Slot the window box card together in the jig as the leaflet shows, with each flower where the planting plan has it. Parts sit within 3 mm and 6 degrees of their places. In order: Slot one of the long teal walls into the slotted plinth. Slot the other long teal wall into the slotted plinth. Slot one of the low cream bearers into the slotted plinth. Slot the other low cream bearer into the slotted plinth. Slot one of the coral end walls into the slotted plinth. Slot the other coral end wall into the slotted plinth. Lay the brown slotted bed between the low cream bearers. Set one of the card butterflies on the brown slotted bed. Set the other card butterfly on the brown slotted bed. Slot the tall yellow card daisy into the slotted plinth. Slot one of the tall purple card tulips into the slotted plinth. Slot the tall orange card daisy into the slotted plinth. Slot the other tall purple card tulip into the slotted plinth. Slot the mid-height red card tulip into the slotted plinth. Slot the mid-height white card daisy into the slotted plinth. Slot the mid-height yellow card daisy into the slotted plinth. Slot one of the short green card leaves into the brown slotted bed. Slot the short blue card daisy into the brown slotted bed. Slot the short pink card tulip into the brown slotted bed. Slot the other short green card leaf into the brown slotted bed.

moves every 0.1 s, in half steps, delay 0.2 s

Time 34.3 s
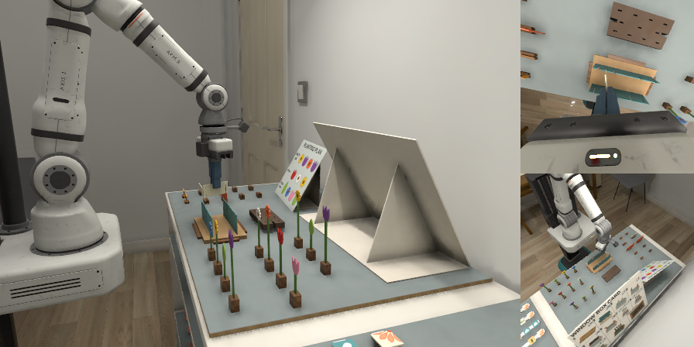C512 R469564497500600501554501416001e401448470

R514518454498520500500
R508518474
R502512490
R500506498500500498500
hold
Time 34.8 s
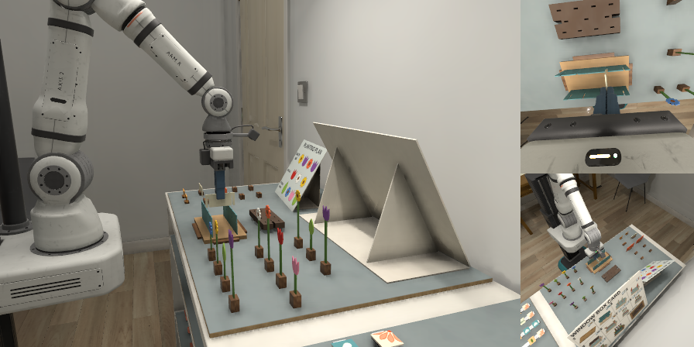C512 R473567482500600500529500404001e404448468

hold
hold
hold
R500504500
R498506500
R498510500
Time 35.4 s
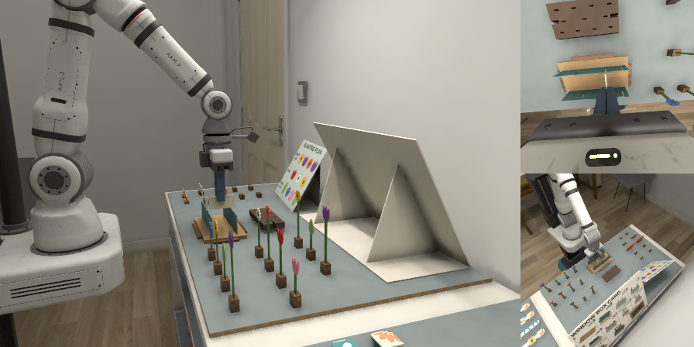C512 R473568481501600500529500404001e404448468

R500512500
R500518500
R500522500
R500524500
R500522500
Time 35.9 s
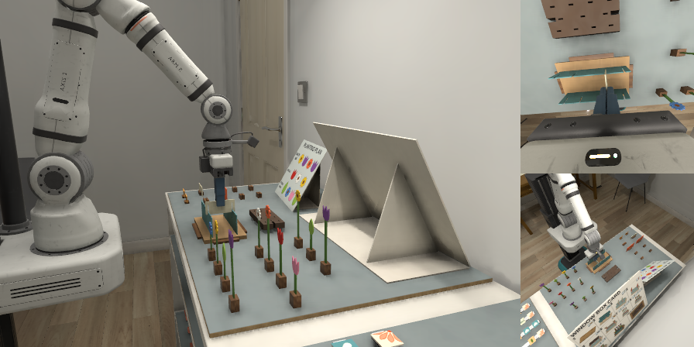C512 R473572481501600500529500404001e406448468

R500518500
R500514500
R500518500
R498524500
R500524500
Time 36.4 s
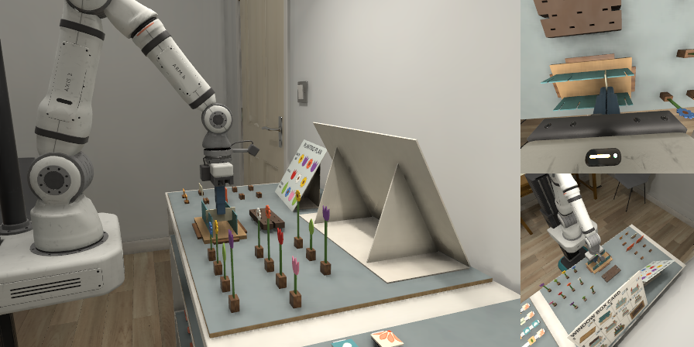C512 R473577482501600500529500404001e410449469

R500518500
R500512500
R500508500
hold
hold
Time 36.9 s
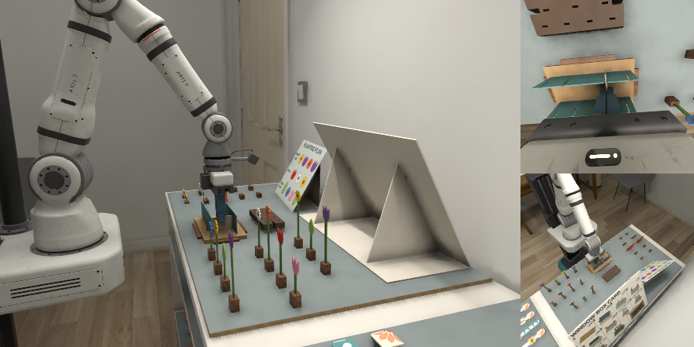C512 R473582482501600500529500404001e415451470

R500500500500500500511
hold
hold
hold
hold
R500490500
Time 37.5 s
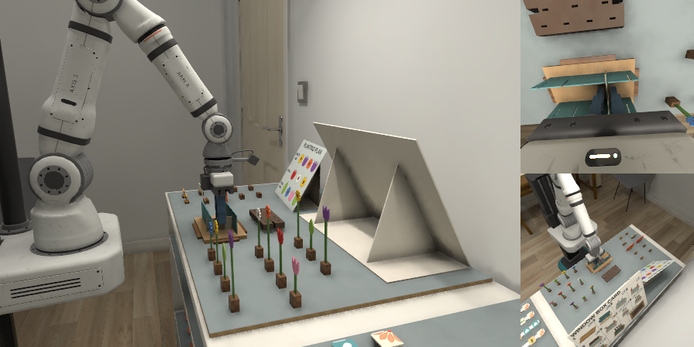C512 R473582482501600500529500404012e415451470

R500482500
R500478500
R500478500
R498472506
R494466516500498500504
R488464546500490500500
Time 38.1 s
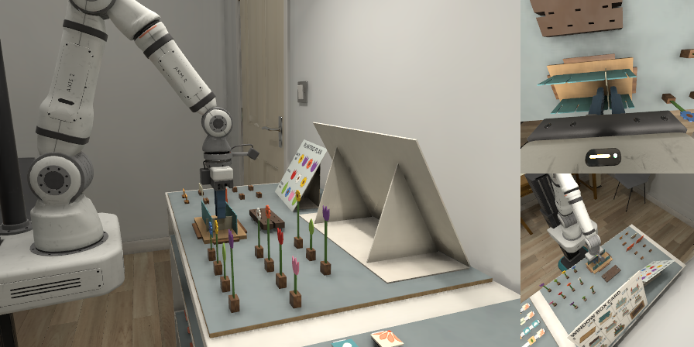C512 R473578482501600500529500404012e412450469

R479470576500478502500
R473486602500462502500
R469500616500448500500
R467508620500440500500
R467510618500438500500
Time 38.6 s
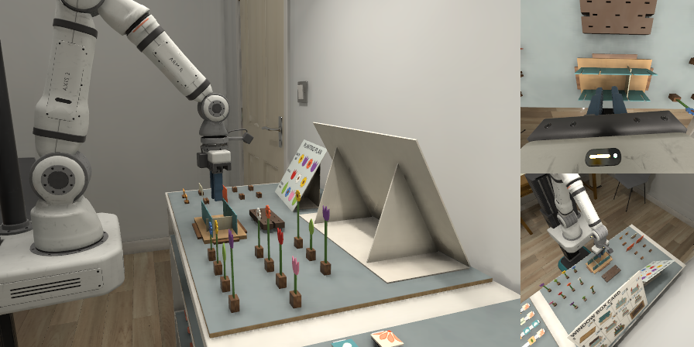C512 R469570496500600500544500410016e405448472

R469512612502438502500
R469512608502436502500
R469510606502436502500
R469508606502436500500
R471510608502436500500
